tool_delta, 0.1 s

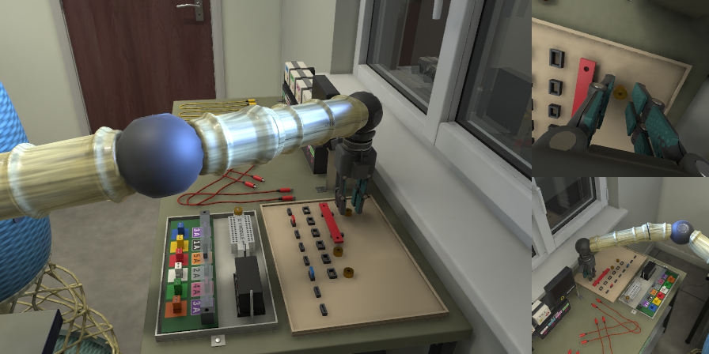R 200 577 845, -1 100 0, 99 1 13, 28. Base. Camera 620, 0 51 86, 100 0 0

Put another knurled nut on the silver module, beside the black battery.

R500500510500500500500 B500500500
